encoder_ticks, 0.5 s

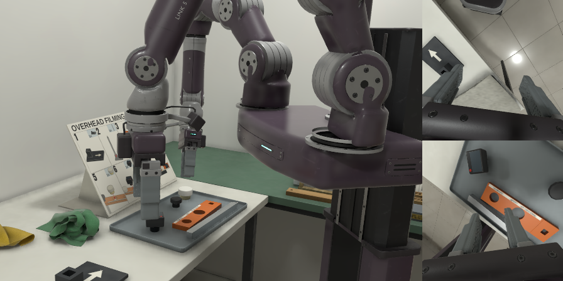R joints 68 39 31 109 39 23 75, 199 -389 929, 11 36 -93, -1 -93 -36, 39. L joints -9 19 26 110 0 26 9, 391 134 1052, 0 0 -100, 0 100 0, 94. Torso joints 841. Base. Camera 492 868 1333, -27 -94 -23, -96 27 4
2823,2497,2404,3283,2489,2305,2901,39,1942,2261,2339,3300,2047,2341,2155,94,841,0,0,2048

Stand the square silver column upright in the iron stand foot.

2900,2549,2404,3284,2584,2308,3071,39,1942,2260,2339,3300,2047,2341,2154,94,841,0,0,2048
